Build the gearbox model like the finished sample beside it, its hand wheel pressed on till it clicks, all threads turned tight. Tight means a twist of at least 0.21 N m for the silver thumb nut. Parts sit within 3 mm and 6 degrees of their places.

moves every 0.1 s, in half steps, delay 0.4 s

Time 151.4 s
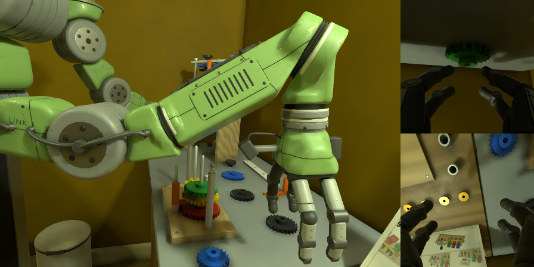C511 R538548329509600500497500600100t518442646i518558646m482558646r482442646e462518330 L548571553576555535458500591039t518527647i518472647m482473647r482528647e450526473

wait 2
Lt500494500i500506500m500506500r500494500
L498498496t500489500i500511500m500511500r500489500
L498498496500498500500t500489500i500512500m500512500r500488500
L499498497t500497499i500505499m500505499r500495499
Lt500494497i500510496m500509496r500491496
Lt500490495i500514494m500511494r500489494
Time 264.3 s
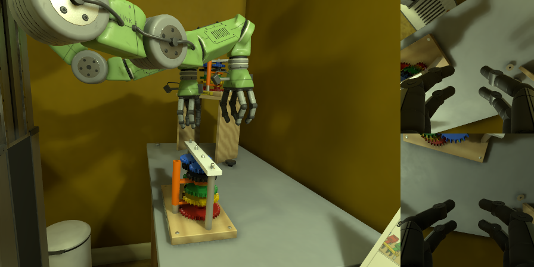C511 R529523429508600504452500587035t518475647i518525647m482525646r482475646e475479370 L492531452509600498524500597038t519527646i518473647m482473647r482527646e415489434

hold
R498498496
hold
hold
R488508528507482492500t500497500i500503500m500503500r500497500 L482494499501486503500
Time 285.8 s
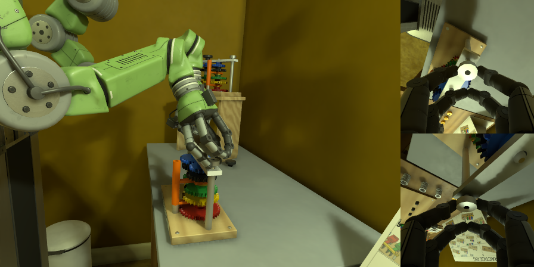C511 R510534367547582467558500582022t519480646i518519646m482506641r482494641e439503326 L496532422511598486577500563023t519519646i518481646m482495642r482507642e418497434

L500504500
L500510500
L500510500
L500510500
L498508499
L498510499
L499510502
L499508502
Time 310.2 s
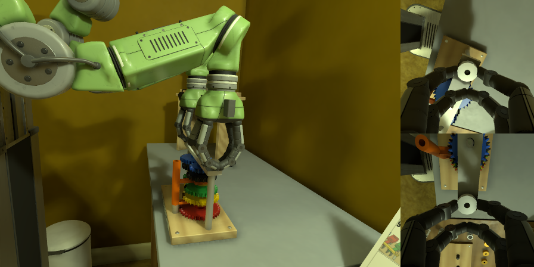C511 R508537364500600500598500520021t518482645i518519646m482504641r482495641e439494337 L496537421500600500588500548021t518518645i518481645m482496641r482505640e423496434

R489498515500608500500 L484500512500606500500
R494498510501568498500 L489498507502568501500
L495498504
R499498502500504500500
hold
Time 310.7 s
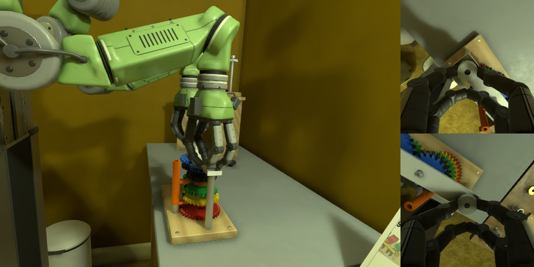C511 R503537366499600500557500418021t518482645i518519646m482504641r482495641e435490334 L491537422500600500579499439021t518518645i518481645m482496641r482505640e418498434

hold
R500498500500498500500t500528486i501460477m500473482r500527482 Lt500469483i499543473m500529479r500470479
R500498500500496500500t500510496i500485495m500490495r500510495 L497498501500496500500t500489496i500517494m500511494r500489494
R500498500500488500500t500499500i500500501m500499500r500500501 L500498500500490500500t500501500i500500501m500500501r500500501
R501498498501476498500t500499500i500501500m500501500r500499500 L501498498500476500500t500501500i500499500m500499500r500501500
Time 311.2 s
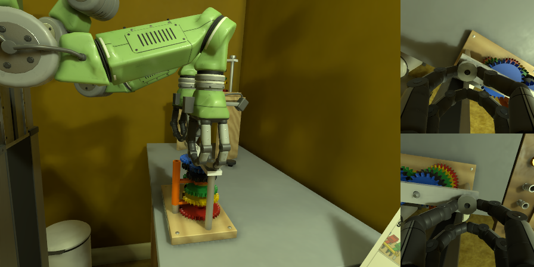C511 R503537367500600500539500408021t518482645i518519646m482504641r482495641e435490334 L490537422500600500565500424021t518518645i518481645m482496641r482505640e418499434

R506498494501442498500t500499500i500501500m500501500r500499500 L505498496500442500500t500501500i500499500m500499500r500501500
R509500489500406500500t500499499i500501499m500501499r500499499 L511500493500406500500t500501499i500498499m500499499r500501499
R512500491499390502500t500497499i500502499m500503499r500497499 L515500495501390498500t500502499i500497499m500498499r500503499
R514500492500388500500t500497500r500498500 L515500497501388498500t500502499i500497499
R515500495500388500500m500504501r500496501e506510506 L516498500500388500500i500499500m500498500r500502500e513492498
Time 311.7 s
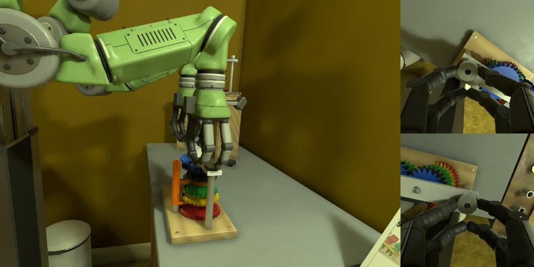C511 R503537366501600500559500419027t518479646i518522647m482506642r482492642e435492334 L491537422500600500581500441027t518522646i518479646m482493642r482507642e419497434

R514500499500388500500t500499501m500511503r500490503 L516498505500388500500t500501501i500499501m500490503r500509503e515500497
R515498502500388500500i500501501m500513505r500488504e513508505 L514500508501388498500t500500501m500488504r500511504e513500498
R515498506498386499500t500500501m500512504r500489504e509500505 L513500510501388498500m500488504r500512504e510500499
R513498510498386499500m500508502e508492502 L509498512500388500500i500499500m500492503r500508503e509502501
R511500513500388500500m500504501r500496501 L505500515500388500500t500500501m500495502r500505502e506498501
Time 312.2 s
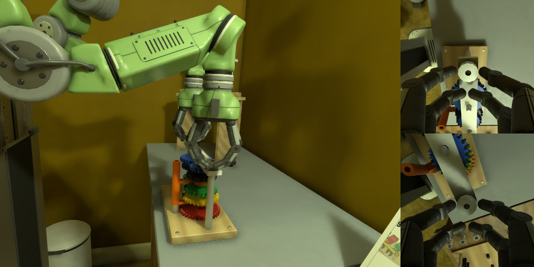C511 R507537365500600500600500509032t518476646i518524646m482511642r482487643e439496337 L495537421500600500592500539032t518524645i518476646m482489642r482511642e422493434

R508500514500388500500m500503501e511506504 L503498515500388500500m500497501r500503501e502498501
R505500515500388500500e506498501 L500498516500388500500e499500502
R500498516500388500500 L497498517501386498500e495502501
R497498517500388500500t500499500e508508502 L493500517501386498500t500501500m500499500e492502502
R493498517500388500500e508514502 L489500515500388500500
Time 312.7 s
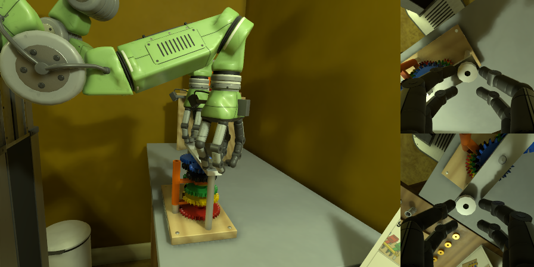C511 R511537367500600500541500591033t518476647i518525647m482524646r482476646e443496338 L498537425499600500512500599033t518524647i518475646m482477646r482524646e424493434

R491498516500388500500e503510499 L486498513500390500500
R489500512501388498500e498504499 L483500509500388500500r500501500
R485498510500388500500 L483498506500388500500
R482500508500388500500 L480500502500388500500
R484500504500388500500 L482498499500388500500
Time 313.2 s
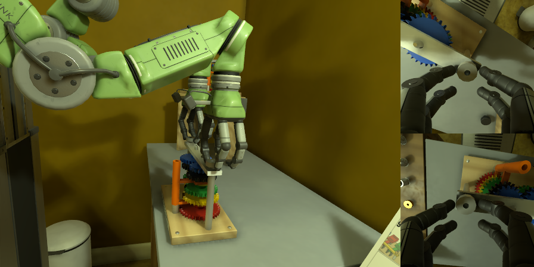C511 R511537372500600500442500581034t518475647i518525647m482525647r482475646e445498339 L496537429500600500420500560034t518525647i518475646m482475646r482524646e421491434

R481500501500388500500 L482498494500388500500
R483498497501388498500e481486489 L483500493500388500500e496550500
R483498493500388500500e484478491 L485500489500388500500e500554500
R484498491500388500500e486500492 L489498487502388501500
R486498488501388498500e490514494 L490498485502386501500
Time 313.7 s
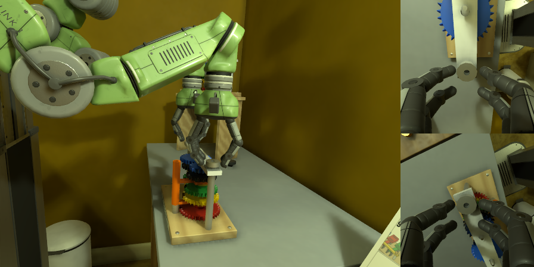C511 R506537373500600500400500490034t518475647i518525647m482525647r482475646e444501338 L492537429500600500408500461035t518525647i518475646m482475647r482525646e416487435

R490500485500396500500 L493500484500394500500
R493500492500434500500 L497500489500434500500
R497500498500476500500 L498500496500476500500
hold
hold
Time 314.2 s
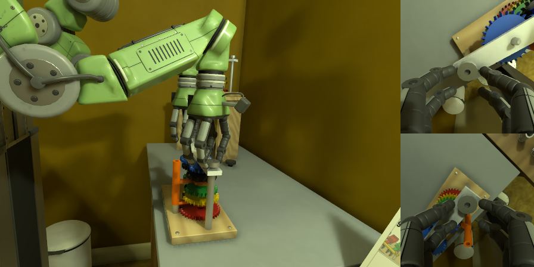C511 R503537371500600500449500414034t518475647i518525647m482525647r482475646e440500336 L489537426500600500477500403035t518525647i518475646m482475647r482525646e415491435

Rt500503500i500497500m500497500r500502500 L499500502500502500500t501497500i500502500m500503500r500498500
Rt500505500i500495500m500495500r500505500 Lt501494500i500508500m500505500r500492500
R498500499500502500500t500505500i500495500m500495500 L498498499500502500500i500506500r500491500e503510499
Rt500505500i500494500m500495500r500505500 Lt500494500m500505500r500496500e503512499
R500500500500502500500t500505500i500499500m500495500r500505500 L500498500500502500500t500499500i500499500m500505500r500496500
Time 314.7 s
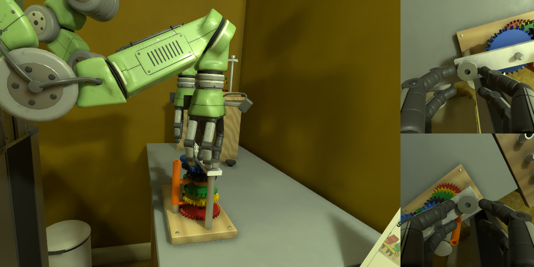C511 R503537371500600500466500406033t518475647i518524647m482524647r482475646e440501336 L489537425500600500496500400034t518525647i518475646m482476646r482525646e414489435

R501498503500510500500t500501500i500498499m500498500r500502500 L499500502500510500500t500492497i500511497m500510497r500490497
R503500506500550500500t500516493i500475489m500478490r500521491 L500500507500550500500t500476488i500534483m500531484r500468483
R507500511500590500500t500530483i500455473m500460474r500539475 L504500514500590500500t500463478i500549466m500544468r500455467
R512500511500610500500t500537477i500449463m500456466r500544467 L507500516500610500500t499464478i500550465m500536472r500464472
R513500510500614500500t500534480i500452467m500468477r500532477 L511498513500614500500t499465480i500548468m500532477r500468477
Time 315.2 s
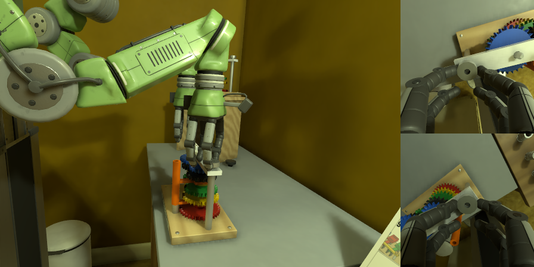C511 R503537371500600500465500407025t518480647i518522647m482518647r482482646e440501336 L489537425500600500494500400026t519520647i518478647m482483646r482517646e414491435

R515498506500614500500m500469478 L513498510498614499500t500466481i500547470m500531479r500470479
R514498504500612500500i500453469m500470479r500531479e509488505 L514498508498614499500t500467482i500546471m500530480e510508499
R514498499500614500500t500533481m500470479r500530479e509496505 L516498505500614500500t500468482i500545472r500471480e507496500
R514498496500614500500t500532482i500454470m500471480r500530480e509496505 L516498500500614500500t500469483i500544473m500529481r500472481e520500498
R513498494500614500500i500454471r500529480e507500504 L515498495500614500500i500543474m500528482r500473482e520504498
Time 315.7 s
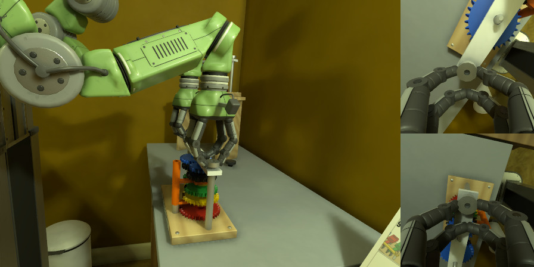C511 R506537373499600500406499467020t518483646i518519646m482504640r482495641e442497336 L491537429500600500420500440021t518517646i518481646m482494641r482504641e416495435

R510498490500614500500t501531483i500455472m500472481r500529481e505502503 L514498492500614500500t500470484m500527482e517500498
R507498488500614500500 L513498489500614500500e517502498
R505498487500614500500i500456473m500473482r500528482e499500502 L509498484498614499500i500542476m500527483r500474483e513502498
R502498485500614500500r500527482e497508501 L506498482498614499500e510498499
R497498485500614500500t500530484i500457474m500473483e496506500 L503498483500614500500e508494498
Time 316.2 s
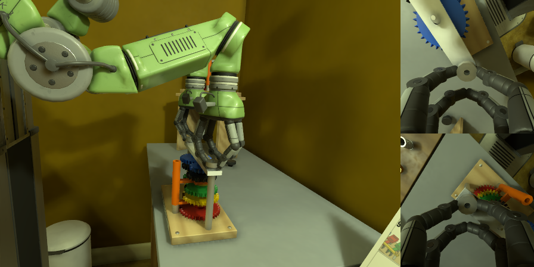C511 R510537372499600500425499566021t518482646i518519646m482504641r482495641e444494338 L495537430500600500409500540021t518517646i518481646m482494641r482504641e421496434

R495498485500614500500m500474483r500527483e490500497 L499498481500614500500e505496499
R490498485500614500500e489500496 L495498481500614500500t501471485i499542475m500526483e501498498
R488498489500614500500i500458475m500474483r500526483e487500495 L490498481500614500500e498500499
R484498491500614500500e485500494 L487498483500614500500i499541476m500526484r500475484e494500499
R482498494500614500500 L485500487500614500500i499541476e491502499
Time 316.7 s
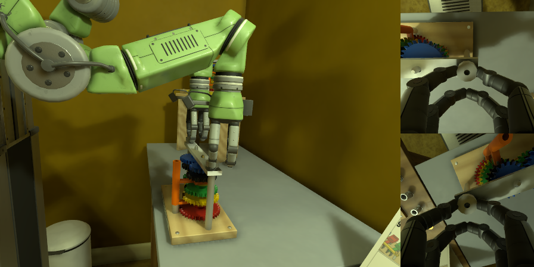C511 R512537368500600500521500598021t519482646i518519646m482504641r482495641e444495338 L498537426500600500490500600021t518517646i518481646m482494642r482504641e424496434

R481498496500614500500t500529485i500459476m500475484r500525484e482500494 L481500489499612502500i499540477m500525484e487500502
R481498501501614498500 L478498494499614502500t500471485i499540477e486502501
R481498505501614498500 L479498497500614500500t499471486i499539478m500524485r500476485e483502502
R482498508500614500500e490504494 L478500501500614500500e479498504
R484498512500614500500 L478500506500614500500e482504503
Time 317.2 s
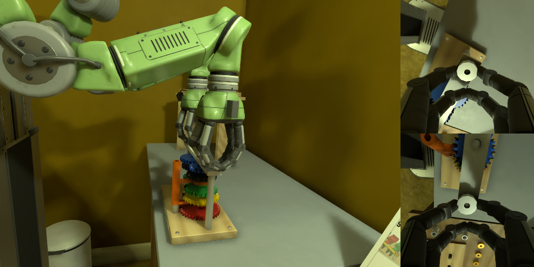C511 R508537364500600500598500519021t519482646i518519646m482504641r482495641e439494337 L496537421500600500588500548021t519518646i518481646m482494642r482504641e423496434

R488498514500614500500 L481498510500614500500t500472487i499538479m500523486r500477486
R489500515500606500500 L484500512500604500500
R494498510500568500500 L489500507502566501500t500473487i499537480m500522487r500478487
L495500504502524501500t500473487i499536481m500521487r500479487
Re503528502 Li499535482m500520488r500480488
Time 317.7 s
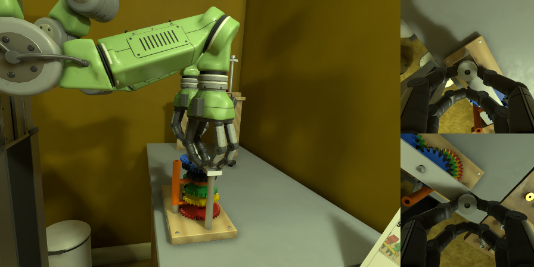C511 R504537365500600500573500431021t519482646i518519646m482504641r482495642e436493335 L491537421500600500590499456021t518518646i518482646m482494642r482504641e419497434

Re503530502 Lt500474488i499535482
Re502526504 Li499534482
Re502522501 Li499534482m500520489
Re502522501 Li499534483
Rt500523490i500467484m500481489r500520489e502522501 Lt500480492i499527488m500515492r500485492
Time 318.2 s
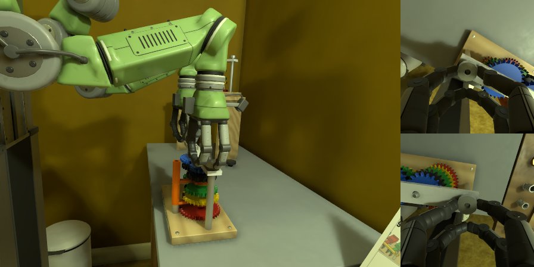C511 R503537367500600500540500408021t519482646i518519646m482504641r482495642e436491334 L490537422500600500565500424021t518519646i518481646m482494642r482504641e418500434

Rt500508497i500488496m500493497r500507497e502522501 Lt500493498i500510497m500506498r500495498
R500498500501496498500t500499500i500500501m500501500r500499500 L499500502500498500500t500501500i500499500m500500499r500501500
R500498500501488498500t500499500i500501500 L500500500500490500500t500501500i500499500m500499500r500501500
R501500498500476500500t500499500i500501500m500501500r500499500 L501500498500476500500t500501500i500498500m500499500r500501500
R506500494500440500500t500498500i500501499m500501500r500499500 L507500495500440500500t500501500i500498500m500498500r500502500
R509500489500406500500t500495500i500504499m500508501r500493501 L511498493500406500500t500505499i500495500m500492501r500508501
R510498490500390500500t500494500i500504499m500513503r500487503 L515498495500390500500t500506499i500495500m500488502r500513503
R514498492500388500500t500496500m500514504r500487503 L515500497500388500500m500487503r500514503
R515500495500386500500t500499500i500501500m500511503r500489503e510508506 L516498500500386500500t500500501i500499500m500490503r500511503e515490497
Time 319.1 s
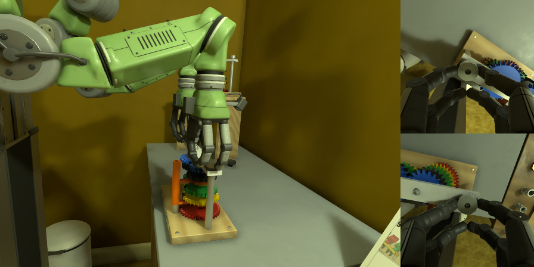C511 R503537367500600500552500415026t519479646i518522647m482507642r482492642e436493335 L490537422500600500575500434027t518522647i518479647m482492643r482507642e418498434

R515500497498386499500t500501500e505496503 L514498504500386500500t500498500e515500497
R515500502498386499500m500504501r500496501 L515500506501386498500i500501500m500497501r500504501e513500498
R517498507500386500500e513508505 L513500510501388498500e510498499
R513498510500388500500e510498503 L509498512500388500500m500499500e509500501
R511498513500388500500 L507498516500388500500m500499500e506500501
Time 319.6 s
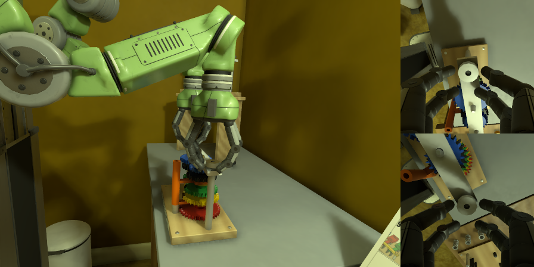C511 R507537365500600501599500490036t519474646i518526646m482521646r482479645e438496336 L494537421500600500598500520037t518527646i518474647m482479645r482521645e421494434

R507500516500386500500e513508505 L502500517500386500500e502500501
R505498515500386500500e515512506 L499500518500386500500
R500498516500388500500e511506504 L495498516501388498500
R497500517500388500500e503500502 L491498516501388498500e492502502
R493500517501386498500e503498499 L489498515500386500500
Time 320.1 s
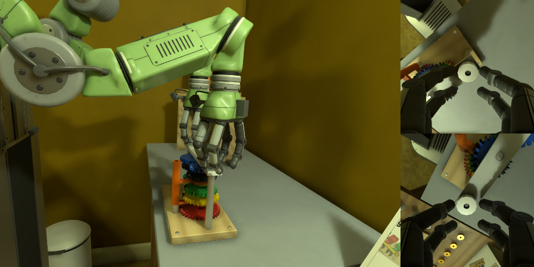C511 R511537367500600500558500582035t519475646i518526646m482524647r482476646e443497338 L498537424500600500531500595034t518525646i518475647m482476646r482524646e424494434

R489500515500386500500e499502497 L486500513500386500500
R488496514500388500500e497498498 L484498507500388500500e486508501
R485500510500388500500e493504496 L481500505500388500500
R483500506501386498500e491506495 L482500503500388500500
R482496503501386498500 L482498499500386500500
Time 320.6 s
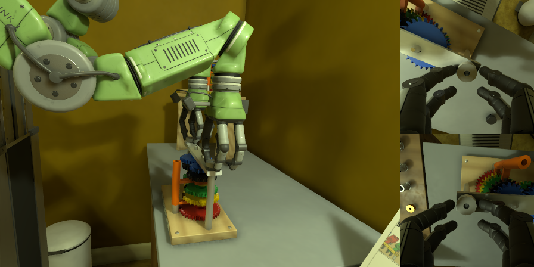C511 R511537371500600500448500585035t519475646i518526646m482524647r482475646e445498339 L496537429500600500425500566034t518525646i518475647m482475646r482524646e421490434

R481500501500386500500 L481500493500386500500
R481500496500388500500 L483500490500388500500
R483500493500388500500 L485500489500386500500
R484500491500386500500e482492492 L489498487500386500500e499542502
R488500489500386500500e483488490 L493500484500386500500
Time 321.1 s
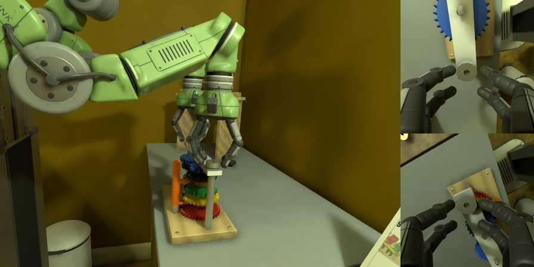C511 R507537373500600500400500496035t519475646i518526646m482524647r482475646e443500338 L492537429500600500406500467034t518525646i518475647m482475646r482524646e416488435

R490498485500394500500 L495500485502394501500
R494498490500434500500 L494498490502434501500
R498500496500476500500 L498500496500476500500
hold
hold
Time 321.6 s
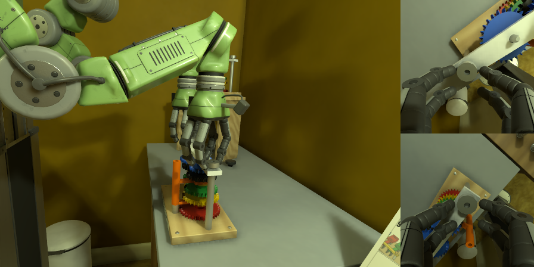C511 R503538371500600500445500416035t519475646i518525646m482524647r482475646e440501336 L489537426501600500472500404034t518525646i518475647m482475646r482525646e414492435

Rt500502500i500498500m500497500r500502500 L500498500t500498500i500503500m500502500r500498500
R497500501500502500500t500508500i500492500m500492500r500508500 Lt500492500i500508500m500508500r500492500
Rt500509500i500492500 L498498499500502500500t500496500i500502500m500502500r500498500e503508499
R498500499500502500500t500511497i500485496m500484495r500516495 L498500499t500489497i500517495m500517495r500483495e503514499
Rt500523488i500466482m500467481r500533482 L500500500500502500500t500475488i500537480m500536481r500464481
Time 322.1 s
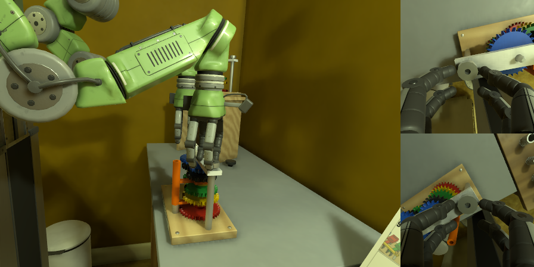C511 R503537370500600500472500404034t519475646i518525646m482524647r482476646e440501336 L489537425500600500501500400034t518525646i518476647m482475646r482524646e414490435

R502500501500510500500t500536477i500450464m500455465r500545466 L499500502500510500500t500462476i500552461m500549463r500451463
R503500506500548500500t500538474i500449460m500463468r500537468 L500500507500548500500t500462475i500552459m500538469r500462469
R506498510498584499500t500539475i500447459m500462470r500538470 L502498513500582500500t500460475i500553458m500538470r500463470
R507498508498578499500 L503498511500574500500t500461475
R504498505501554498500 L503498506500552500500
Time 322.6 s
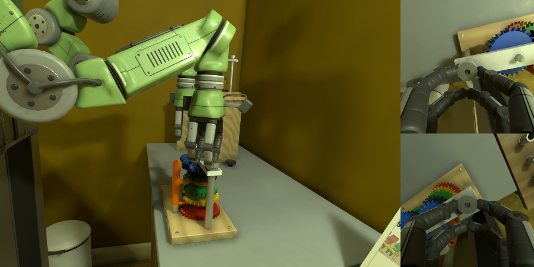C511 R503537370500600500470500405021t519482646i518519646m482505640r482495641e440502336 L489537425500600500499500400021t518519646i518481646m482495641r482505641e414492435

R503498502501542498500r500538469 L502498504500538500500
R503498502500538500500 L502498504498536499500
R503498502500538500500 L502498504498536499500
R503498502500542500500 L503498502500540500500
R508498502500568500500 L507498504500566500500
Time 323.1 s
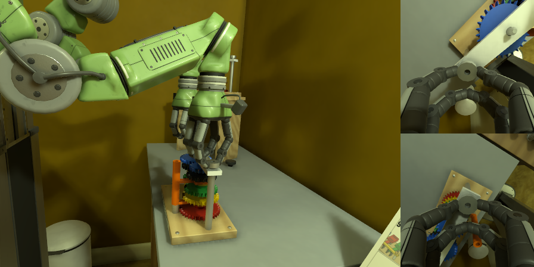C511 R504538373500600500421500439020t518483645i518519645m482504641r482495641e441498336 L490538428500600500444500417020t518518645i518481646m482496640r482505640e416494435

R512498503500596500500e509490505 L510498506500594500500e509506501
R514498499500610500500e510494506 L514498504500606500500e514502499
R514498496500614500500e509496505 L516498500500610500500e517500498
R511498493500614500500e509498505 L514498496498610499500e517498498
R510498490500612500500e507500504 L513498494498610499500e517500498
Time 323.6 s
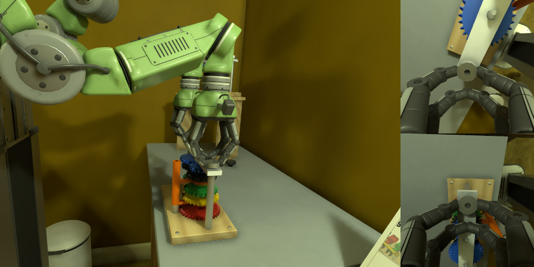C511 R506538373499600500402499481020t518483645i518519645m482504641r482495641e442496337 L491538429500600500413500450020t518518645i518481646m482496640r482505640e417496435

R507498488500614500500e503498502 L512498491500610500500e517500498
R505498487500612500500e502498501 L510498487500608500500e515498497
R501498487500612500500e499500502 L507498483500610500500e513494498
R497498485500614500500e496502500 L504498481500610500500e510496499
R495498485500614500500e494502499 L501498482500610500500e508498498
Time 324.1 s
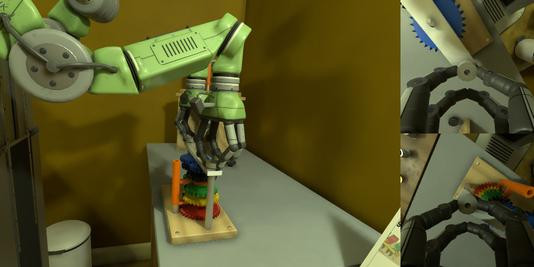C511 R511538372499600500434500575020t518483645i518519645m482504641r482495641e444495338 L496538429500600500412500548020t518518645i518481646m482496640r482505640e421497434

R492498486500612500500e490500497 L497498482499610502500e505500499
R488498489500612500500e489498496 L492498482499610502500e501498498
R487498490500614500500 L489498482500610500500e498502499
R483498493501614498500 L486498485500608500500e494504499
R483498497501608498500e484506495 L485498487499604502500e490498501
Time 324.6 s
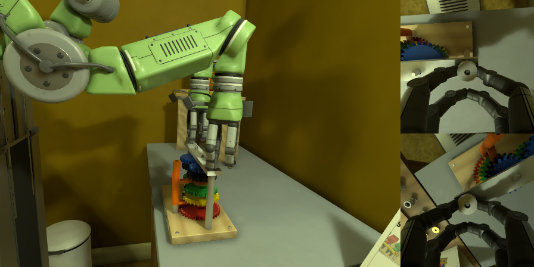C511 R511538367500600500542500591020t518483645i518519645m482504641r482495641e443495338 L498538425500600501505499600020t518518645i518482645m482496640r482505640e424496434

R487498499500582500500 L486498492499580502500e493498500
R492496502500554500500 L489498496500552500500e495502501
R494498503500540500500 L489498498500540500500e493498500
R494498503501536498500 L489498498500536500500e493494500
R494498503501536498500 L491498499500536500500
